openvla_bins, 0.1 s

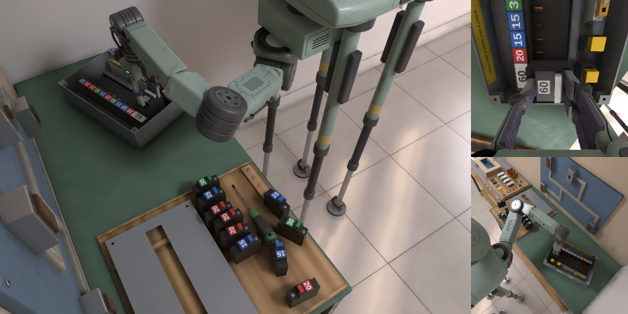R -266 -186 1158, 2 60 80, 61 -64 46, 39. Base. Camera 923, -1 -60 -80

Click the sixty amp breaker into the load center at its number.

128 131 132 128 128 128 64 128 128 128
